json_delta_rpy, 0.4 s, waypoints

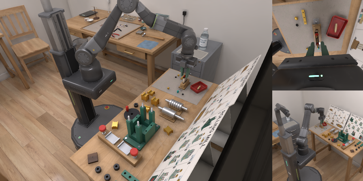R 664 159 96, 0 0 -100, 99 -16 0, 22. Base. Camera 900 -751 753, -42 64 -64, 87 49 -7

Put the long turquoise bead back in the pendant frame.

{"arm": {"position": {"x": -0.3, "y": -0.2, "z": 27.4}}, "base": {"forward": 0.1, "left": 0.1, "turn_left": 0.0}}
